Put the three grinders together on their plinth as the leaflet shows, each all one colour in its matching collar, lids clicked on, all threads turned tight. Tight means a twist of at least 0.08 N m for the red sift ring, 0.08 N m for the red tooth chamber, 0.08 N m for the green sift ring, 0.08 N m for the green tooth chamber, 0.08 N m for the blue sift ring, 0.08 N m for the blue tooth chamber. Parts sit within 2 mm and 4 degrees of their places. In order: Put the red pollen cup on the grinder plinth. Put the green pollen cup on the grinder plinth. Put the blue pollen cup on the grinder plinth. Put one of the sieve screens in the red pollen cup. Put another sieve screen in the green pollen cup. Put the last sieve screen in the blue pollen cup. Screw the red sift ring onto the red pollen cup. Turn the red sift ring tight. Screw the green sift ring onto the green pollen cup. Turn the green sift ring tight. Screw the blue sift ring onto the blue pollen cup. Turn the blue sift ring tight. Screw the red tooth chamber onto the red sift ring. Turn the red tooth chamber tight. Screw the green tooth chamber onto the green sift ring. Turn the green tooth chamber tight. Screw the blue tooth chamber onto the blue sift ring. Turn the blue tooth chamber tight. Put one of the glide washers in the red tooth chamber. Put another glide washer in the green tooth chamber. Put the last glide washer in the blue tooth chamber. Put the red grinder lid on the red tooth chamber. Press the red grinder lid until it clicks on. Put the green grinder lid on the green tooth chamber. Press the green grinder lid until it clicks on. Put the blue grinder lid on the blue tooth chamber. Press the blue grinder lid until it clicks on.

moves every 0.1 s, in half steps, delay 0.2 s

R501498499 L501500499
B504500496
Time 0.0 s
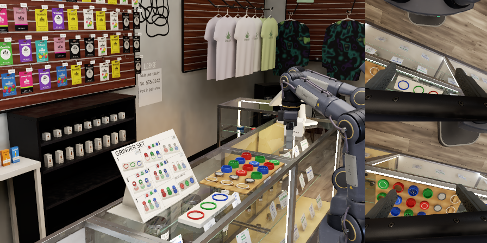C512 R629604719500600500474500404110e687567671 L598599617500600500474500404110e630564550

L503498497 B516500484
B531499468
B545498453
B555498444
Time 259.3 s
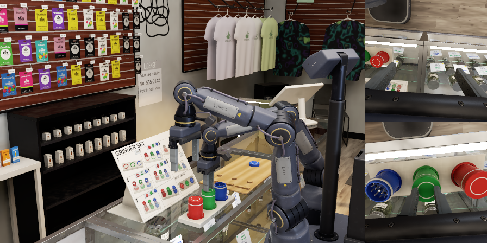C512 R526653642500600500445500417028e602578653 L501599562500600500444500417110e575568559

hold
R504494502500500500540
R507488508
R520482532
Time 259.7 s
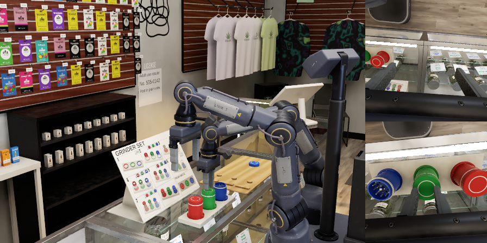C512 R526652642500600500445500417028e602577653 L502599562500600500444500417110e575568559

R533482559
R550488589
R561494611e554468549
R568498620
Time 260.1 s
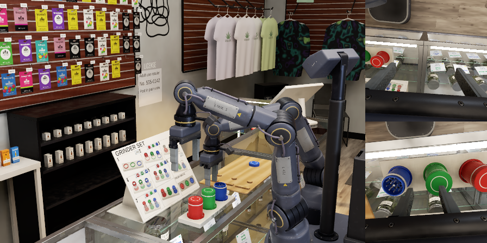C512 R530649650500600500445500417053e606575656 L502599562500600500444500417110e575568559

R568500623
R568500625
R568500625
R568498623
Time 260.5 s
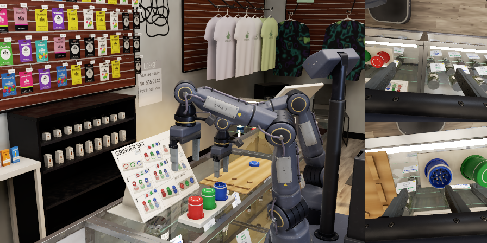C512 R543648675500600500445500417068e617569668 L502599562500600500444500417110e575568559

R568500621
R565506621
R568514625
R567522622e522502533
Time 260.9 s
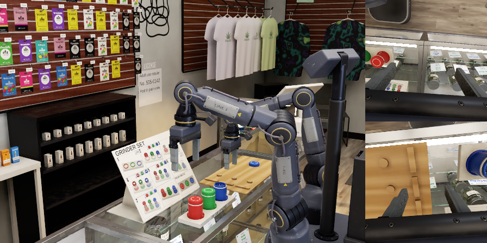C512 R556649700500600500445500417068e628566679 L502599562500600500444500417110e575568559

R568528621e512504530
R567532622e502508532
R568534625e496512536
R565534621502500501500e488514539
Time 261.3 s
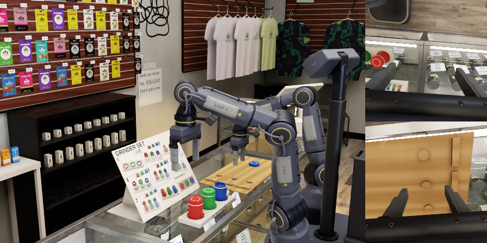C512 R570654725500600499445500417068e632567687 L502599562500600500444500417110e575568559

R566534620
R568534625
R564532619
R560530612
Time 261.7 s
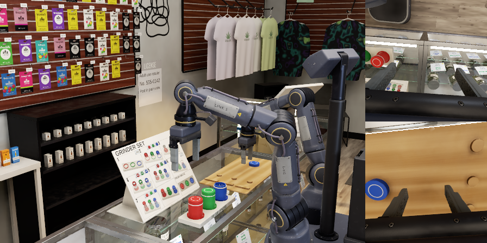C512 R583661751500600500445500417068e630570695 L502599562500600500444500417110e575568559

R554524598
R540516569
R522508537
R507502512
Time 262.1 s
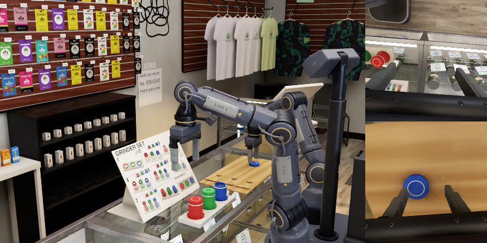C512 R595667773500600500445500417068e626576707 L502599562500600500444500417110e575568559

hold
hold
hold
hold
hold
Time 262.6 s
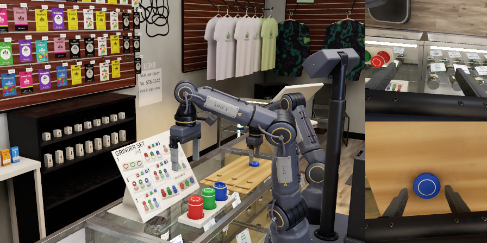C512 R596668776500600500445500417068e625578710 L502599562500600500444500417110e575568559

R500498496
hold
hold
hold
R503506499
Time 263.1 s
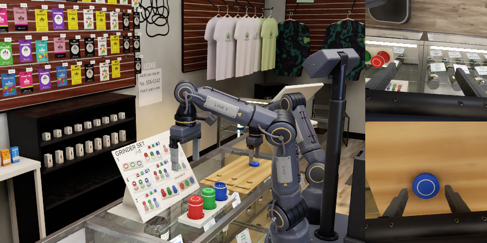C512 R596668775500600500445500417068e625578709 L502599562500600500444500417110e575568559

R503514499
R503520499
R501522498
R501520498
R503514499
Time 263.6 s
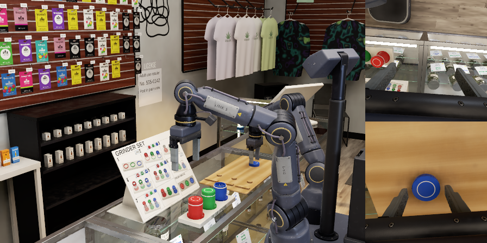C512 R596670775500600500445500417068e625578710 L502599562500600500444500417110e575568559

R502506501
hold
hold
hold
